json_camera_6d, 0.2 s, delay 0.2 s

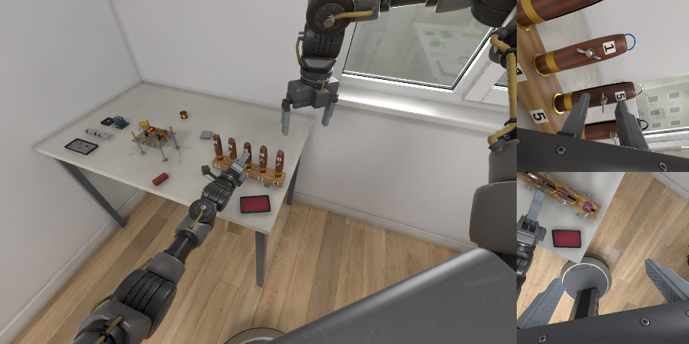R 127 -125 580, 0 68 74, 94 -25 23, 110. L -55 -50 811, 36 -61 71, 47 -54 -70, 35. Camera 1476, 0 -68 -74
{"right": {"position": [0.127, -0.125, 0.580], "rotation": [-0.337, -0.692, 0.638, 0.941, -0.248, 0.228], "gripper": 0.110}, "left": {"position": [-0.055, -0.050, 0.811], "rotation": [-0.807, -0.583, -0.094, 0.469, -0.535, -0.703], "gripper": 0.035}}

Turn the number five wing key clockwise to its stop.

{"right": {"position": [0.127, -0.125, 0.580], "rotation": [-0.337, -0.692, 0.638, 0.941, -0.249, 0.228], "gripper": 0.110}, "left": {"position": [-0.055, -0.050, 0.810], "rotation": [-0.893, -0.444, 0.070, 0.270, -0.653, -0.707], "gripper": 0.035}}
